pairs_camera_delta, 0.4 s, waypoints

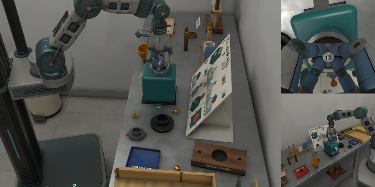R 84 -134 1528, 3 77 63, 88 -32 35, 17, tips 0 -17 157, 18 0 158, 0 19 157, -18 0 157. Base. Camera 1057, -3 -77 -64

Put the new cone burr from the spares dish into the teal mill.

position x=-2 y=-20 z=-18 rotation rx=+0.0 ry=-0.7 rz=-0.6 grip=+41 thumb thumb_x=+0 thumb_y=-22 thumb_z=+0 index index_x=+21 index_y=+0 index_z=+0 middle middle_x=+0 middle_y=+21 middle_z=+0 ring ring_x=-21 ring_y=+0 ring_z=+0 | base forward=+0 left=+0 turn_left=+0.0
